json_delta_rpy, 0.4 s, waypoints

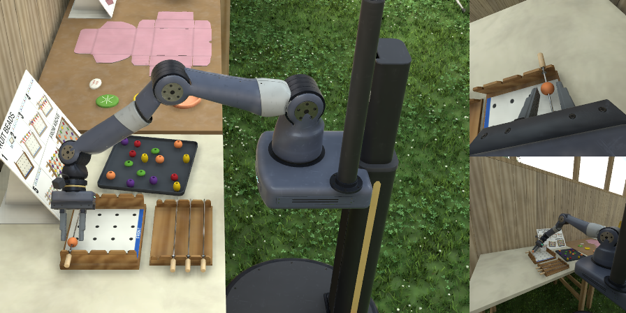R 681 241 62, 1 70 -71, 100 -1 0, 36. Base. Camera 316 1633 1376, -4 -80 -60, -100 3 2

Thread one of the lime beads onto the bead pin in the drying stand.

{"arm": {"position": {"x": -11.4, "y": -36.7, "z": 48.5}, "rotation": {"roll": -11.0, "pitch": 0.1, "yaw": 0.0}}, "base": {"forward": 0.1, "left": -0.1, "turn_left": 0.0}}
